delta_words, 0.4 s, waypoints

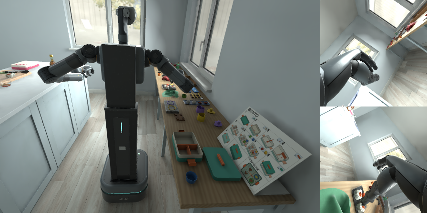R 114 469 1553, -6 75 66, -74 -48 47, 96, tips 17 -13 122, 29 106 123, 6 107 125, -18 107 121. L -651 463 1491, -5 74 67, -37 61 -70, 13, tips 17 -32 124, 25 -62 124, 6 -62 124, -13 -40 66. Base. Camera 669, 4 46 89, 100 -8 0

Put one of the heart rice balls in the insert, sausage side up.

L right 0 open 1t499500500i500500500m500500500r500499499 B620500498
